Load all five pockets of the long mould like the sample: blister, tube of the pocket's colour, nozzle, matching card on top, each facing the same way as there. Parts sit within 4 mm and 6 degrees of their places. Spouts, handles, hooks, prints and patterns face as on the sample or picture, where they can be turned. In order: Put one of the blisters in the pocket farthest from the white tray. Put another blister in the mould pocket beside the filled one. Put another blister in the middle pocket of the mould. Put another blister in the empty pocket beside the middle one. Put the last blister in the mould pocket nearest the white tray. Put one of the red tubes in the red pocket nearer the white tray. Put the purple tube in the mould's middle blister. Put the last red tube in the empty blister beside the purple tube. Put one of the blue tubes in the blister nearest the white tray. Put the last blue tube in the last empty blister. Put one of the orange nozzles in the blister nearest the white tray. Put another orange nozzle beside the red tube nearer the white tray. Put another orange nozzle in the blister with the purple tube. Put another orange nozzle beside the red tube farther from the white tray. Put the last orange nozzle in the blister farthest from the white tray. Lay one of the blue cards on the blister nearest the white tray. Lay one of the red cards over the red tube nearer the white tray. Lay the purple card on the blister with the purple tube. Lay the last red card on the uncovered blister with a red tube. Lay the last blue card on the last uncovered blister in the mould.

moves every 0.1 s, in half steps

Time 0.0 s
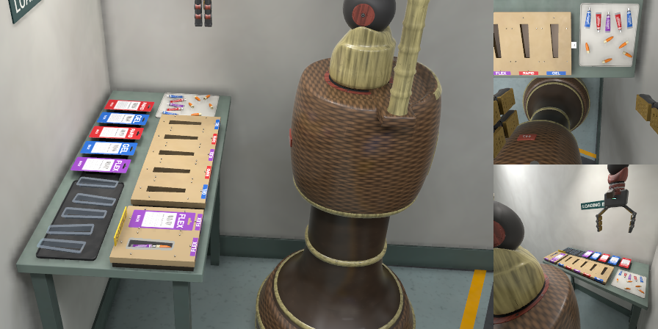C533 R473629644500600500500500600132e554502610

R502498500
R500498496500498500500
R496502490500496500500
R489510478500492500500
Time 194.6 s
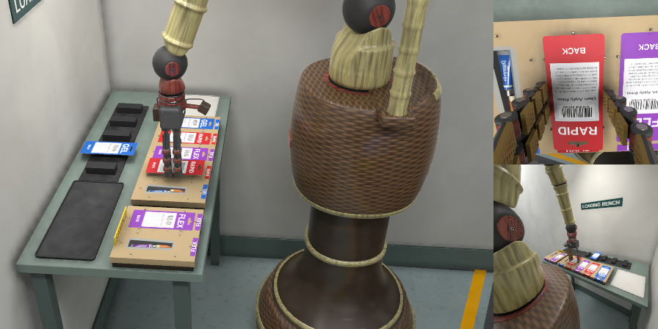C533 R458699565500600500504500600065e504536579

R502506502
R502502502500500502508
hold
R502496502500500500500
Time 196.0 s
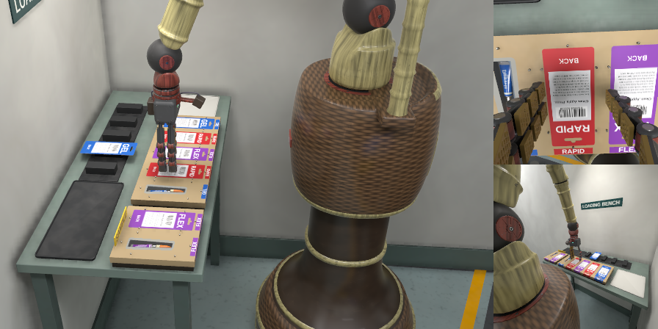C533 R453694568500600500504500600073e504534581

R420486549500500500503
R412494553500498500500
R408496555
R408496555
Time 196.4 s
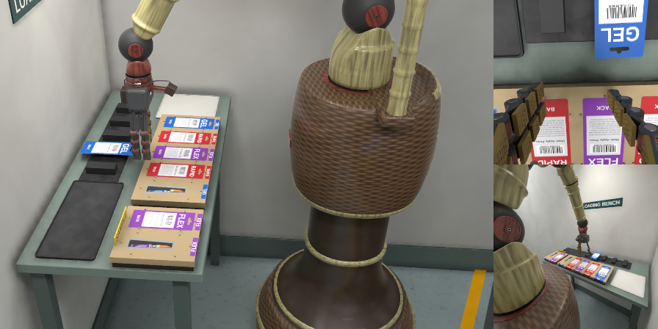C533 R434693578501600500503500600076e496539588

R410496555
R418498551
R426500546
R443504534500498502500
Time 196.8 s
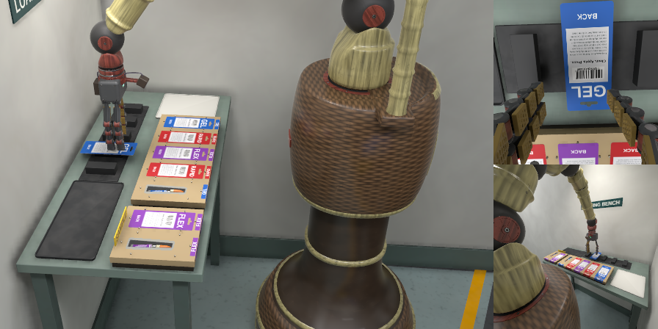C533 R415693589501600500503500600076e488548594

R457510527
R475510517
R488506510
R496502506
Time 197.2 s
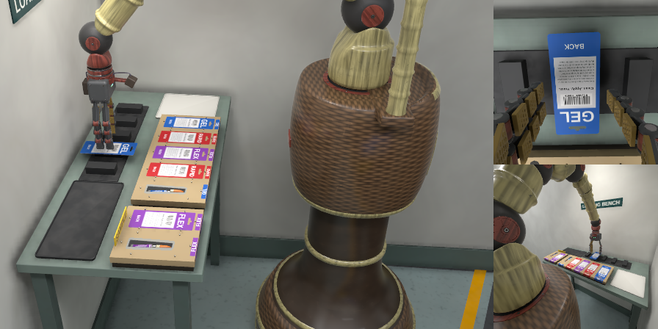C533 R409695593501600500502500600076e484553597

hold
R502496502
hold
R502498500
R502504500
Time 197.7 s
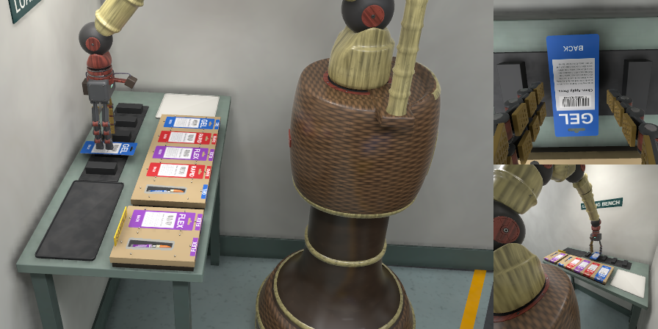C533 R408696593500600500502500600076e484553597

R502512500
R502520500
R502524500
R502520502
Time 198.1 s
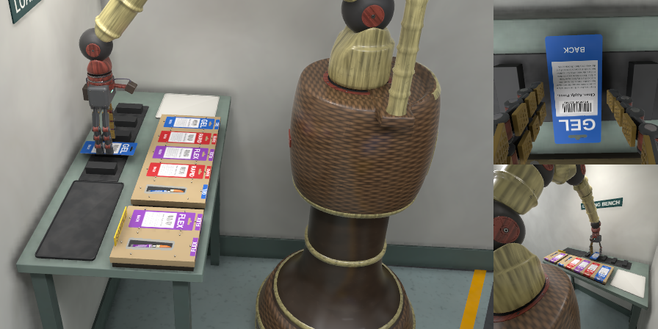C533 R408700593500600500502500600076e482556596

R502510502
hold
hold
R502496502500500500488
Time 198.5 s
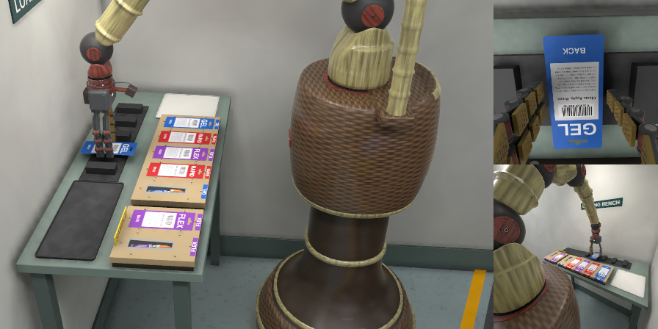C533 R408702593500600500502500600076e482557597

hold
hold
hold
Re490502500
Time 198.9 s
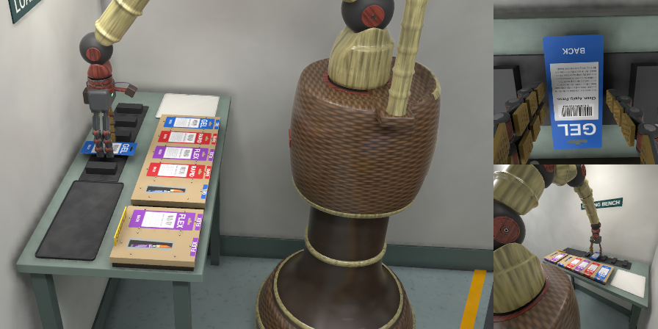C533 R408702593500600500502500600072e482557597

hold
hold
hold
hold
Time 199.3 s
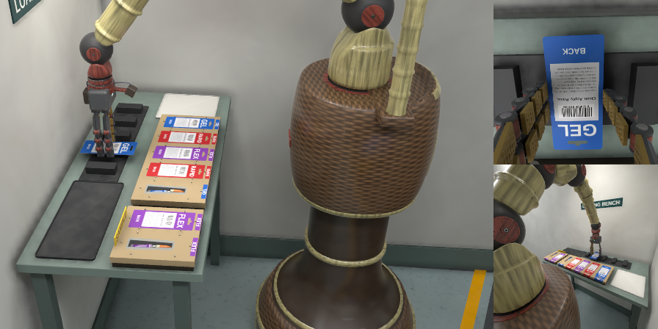C533 R408702593500600500502500600065e482557596

hold
R504488498
R508478494
R521462483
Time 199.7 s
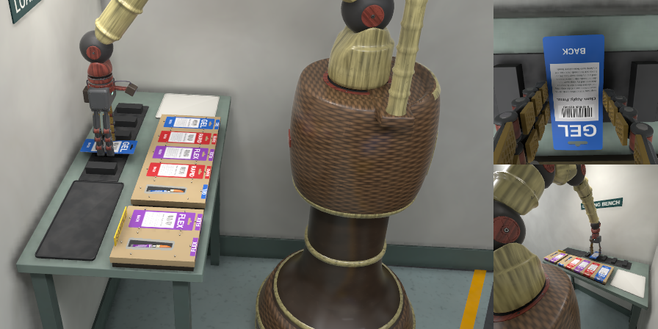C533 R409700592500600500502500600065e482555596

R537452467
R552456448500502502500
R566472434500502500500
R576488426
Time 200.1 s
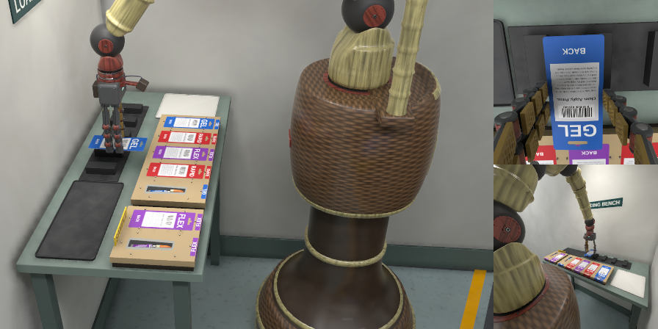C533 R419692582499600500503500600065e490545590

R577496422
R579498422
R578498424
R578496424500502500500
